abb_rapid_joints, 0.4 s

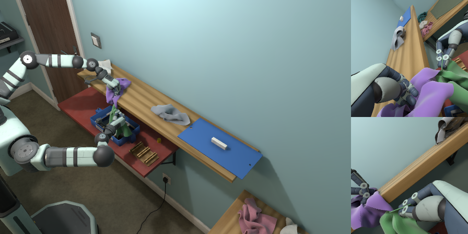R joints 101 50 35 120 -56 38 -19, 552 -131 1086, 53 85 -1, 85 -53 0, 0, tips 13 37 105, 19 42 106, 3 40 106, -10 38 103. L joints 126 5 44 67 6 -36 -55, 600 -61 1138, 7 -12 -99, -41 90 -14, 0, tips 9 -60 95, 16 -38 99, 5 -30 99, -9 -34 99. Torso joints 771. Base. Camera -49 -1132 2116, 53 50 -69, 69 -72 1
T_ROB_R: MoveAbsJ [101.4,50.4,35.2,120.3,-55.8,37.8,-18.8], vmax, fine, tool0;
T_ROB_R: g_MoveTo 0.0;
T_ROB_R: Set_thumb [13.1,37.2,105.1];
T_ROB_R: Set_index [18.5,42.2,105.6];
T_ROB_R: Set_middle [2.5,40.4,106.4];
T_ROB_R: Set_ring [-10.2,37.8,102.5];
T_ROB_L: MoveAbsJ [125.8,4.9,44.4,66.7,5.6,-35.7,-55.0], vmax, fine, tool0;
T_ROB_L: g_MoveTo 0.0;
T_ROB_L: Set_thumb [8.7,-60.3,95.0];
T_ROB_L: Set_index [16.1,-37.9,99.4];
T_ROB_L: Set_middle [4.9,-30.2,98.7];
T_ROB_L: Set_ring [-9.1,-33.5,99.4];
Set_torso [770.6];
Set_base [0.0,0.0,0.0];

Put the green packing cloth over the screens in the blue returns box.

T_ROB_R: MoveAbsJ [102.7,52.3,34.2,120.9,-54.6,36.4,-18.1], vmax, fine, tool0;
T_ROB_R: Set_thumb [17.1,72.6,85.0];
T_ROB_R: Set_index [14.9,21.0,94.8];
T_ROB_R: Set_middle [4.9,28.2,99.0];
T_ROB_R: Set_ring [-10.2,38.5,102.5];
T_ROB_L: MoveAbsJ [123.7,4.9,43.7,66.4,5.7,-35.5,-55.5], vmax, fine, tool0;
T_ROB_L: g_MoveTo 0.3;
T_ROB_L: Set_thumb [16.5,-69.6,87.9];
T_ROB_L: Set_index [16.4,-31.3,97.4];
T_ROB_L: Set_middle [4.7,-31.2,99.9];
T_ROB_L: Set_ring [-9.5,-34.9,100.6];
Set_torso [769.5];
